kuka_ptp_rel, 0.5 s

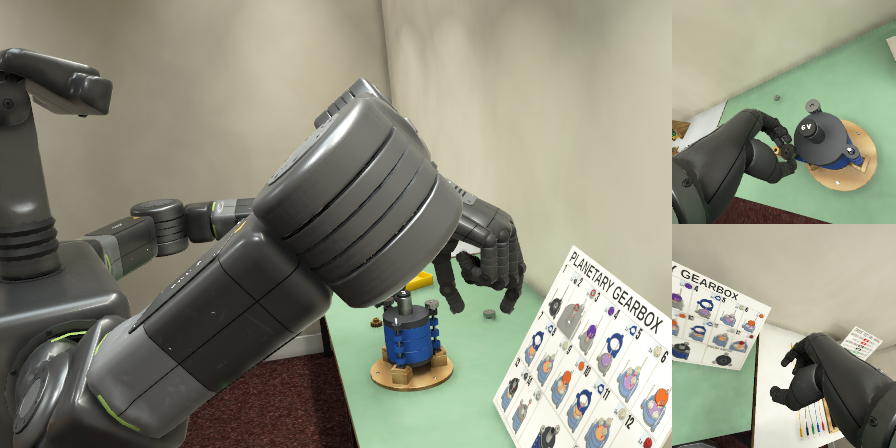R joints 143 45 -112 116 -88 102 -74, 415 -239 353, 0 0 -100, 70 -71 0, 21, tips 15 22 124, 15 72 126, 6 44 74, -10 40 66, -22 39 59. L joints 91 53 -90 82 66 -59 42, 614 341 141, -1 0 -100, -99 -11 1, 26, tips 15 -26 125, 23 -67 126, 6 -67 125, -10 -43 56, -22 -42 51. Torso joints 292. Base. Camera 2 -808 628, 40 88 -24, 89 -44 -12

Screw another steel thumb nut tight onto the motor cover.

R: PTP_REL {A1 -0.05, A2 -0.01, A3 -0.02, A4 0.05, A5 -0.03, A6 -0.03, A7 0.06}
L: PTP_REL {A1 -0.65, A2 -16.17, A3 1.20, A4 -13.05, A5 -10.06, A6 -34.50, A7 51.55}
L: GRIP(28.2)
L: SET_thumb({thumb_x -0.1, thumb_y 0.2, thumb_z -1.0})
L: SET_ring({ring_x 0.2, ring_y 2.3, ring_z 5.7})
L: SET_little({little_x -0.1, little_y 1.8, little_z 5.4})
